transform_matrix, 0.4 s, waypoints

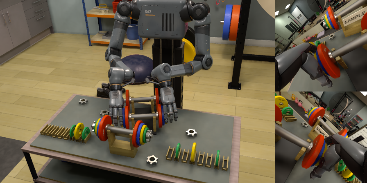R 632 -95 861, 7 5 -100, 97 21 8, 96, tips 17 -14 121, 29 110 122, 6 109 124, -18 109 120. L 559 128 862, 7 3 -100, -90 -44 -8, 96, tips 17 15 121, 29 -109 122, 6 -109 123, -18 -109 120. Base. Camera 1695 381 1727, -80 -28 -53, -29 95 -6
right matrix: -0.216 0.974 0.069 0.632 0.976 0.214 0.047 -0.095 0.030 0.078 -0.997 0.861; gripper: 0.096; thumb: 0.017 -0.014 0.121; index: 0.029 0.110 0.122; middle: 0.006 0.109 0.124; ring: -0.018 0.109 0.120
left matrix: 0.438 -0.896 0.069 0.559 -0.899 -0.437 0.034 0.128 -0.001 -0.077 -0.997 0.862; gripper: 0.096; thumb: 0.017 0.015 0.121; index: 0.029 -0.109 0.122; middle: 0.006 -0.109 0.123; ring: -0.018 -0.109 0.120
base: 0.000 0.000 0.000

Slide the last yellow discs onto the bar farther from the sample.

right matrix: -0.217 0.974 0.069 0.635 0.976 0.214 0.046 -0.126 0.030 0.077 -0.997 0.873; thumb: 0.017 -0.020 0.118; index: 0.030 0.120 0.116; middle: 0.006 0.115 0.121; ring: -0.019 0.114 0.117
left matrix: 0.425 -0.903 0.069 0.563 -0.905 -0.424 0.028 0.153 0.004 -0.074 -0.997 0.867; thumb: 0.017 0.020 0.118; index: 0.030 -0.113 0.119; middle: 0.006 -0.114 0.120; ring: -0.019 -0.114 0.117
base: 0.000 0.000 0.001
